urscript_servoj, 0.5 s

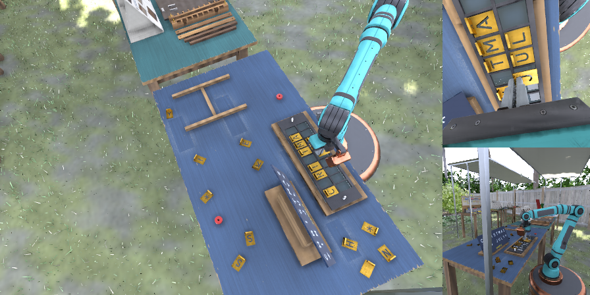R joints -22 -27 127 0 80 -52, 355 117 921, 0 0 -100, -96 27 0, 3. Base. Camera 904 352 1918, -22 -44 -87, -80 60 -10
servoj([-0.3785, -0.4759, 2.2107, -0.0009, 1.4045, -0.9154])
rq_move(247)
set_base([0.000, 0.000, 0.0000])

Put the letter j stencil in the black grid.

servoj([-0.3836, -0.4790, 2.2412, -0.0006, 1.3773, -0.9190])
rq_move(254)
set_base([0.000, 0.000, 0.0004])
